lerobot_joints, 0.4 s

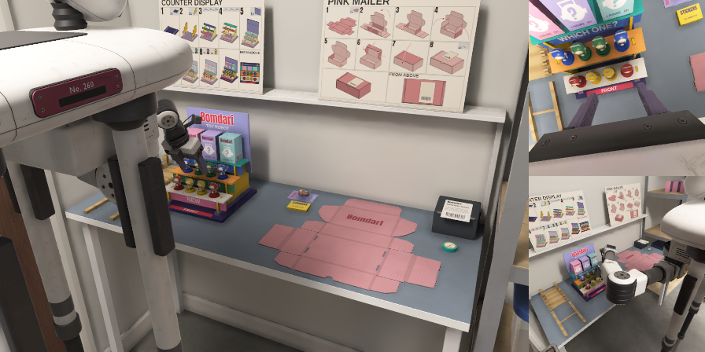R joints -93 104 91 133 99 61 134, 651 153 183, 43 0 -90, 0 -100 0, 70. Torso joints 678. Base. Camera -387 -658 737, 80 43 -41, 46 -89 -4
{"j1.pos": -92.8, "j2.pos": 103.7, "j3.pos": 91.4, "j4.pos": 133.2, "j5.pos": 99.2, "j6.pos": 60.7, "j7.pos": 134.2, "grip.pos": 64, "t1.pos": 678.4, "forward.pos": 0.0, "left.pos": 0.0, "turn_left.pos": 0.0}

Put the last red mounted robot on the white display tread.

{"j1.pos": -96.5, "j2.pos": 104.5, "j3.pos": 89.1, "j4.pos": 133.9, "j5.pos": 95.9, "j6.pos": 60.9, "j7.pos": 137.7, "grip.pos": 64, "t1.pos": 678.4, "forward.pos": -0.2, "left.pos": 0.0, "turn_left.pos": 0.0}
